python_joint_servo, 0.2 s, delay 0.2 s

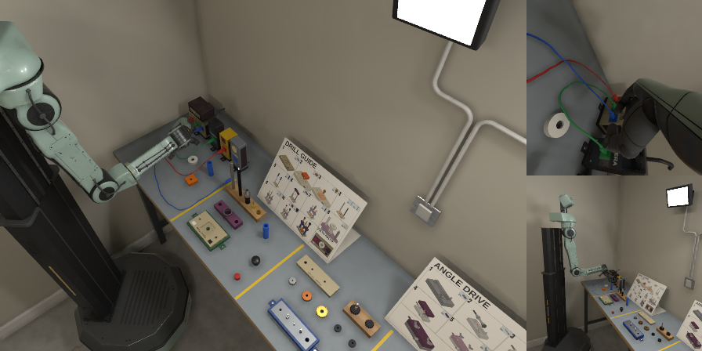R joints -47 3 95 43 -62 -103, 351 478 107, 40 44 -80, -65 76 9, 13, tips 22 34 129, 23 79 131, 8 53 87, -13 49 79. Torso joints 825. Base. Camera 741 -776 1379, -4 63 -77, 100 6 0
arm.servo_j([-0.822, 0.047, 1.651, 0.748, -1.087, -1.794])
arm.gripper.move(0.013)
arm.move_thumb(0.022, 0.034, 0.129)
arm.move_index(0.023, 0.079, 0.131)
arm.move_middle(0.008, 0.053, 0.087)
arm.move_ring(-0.013, 0.049, 0.079)
torso.move(0.825)
base.move(0.000, 0.000, 0.000)

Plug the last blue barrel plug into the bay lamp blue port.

arm.servo_j([-0.578, -0.065, 1.778, 0.793, -1.261, -1.946])
arm.move_thumb(0.023, 0.033, 0.128)
arm.move_middle(0.008, 0.052, 0.090)
arm.move_ring(-0.013, 0.048, 0.080)
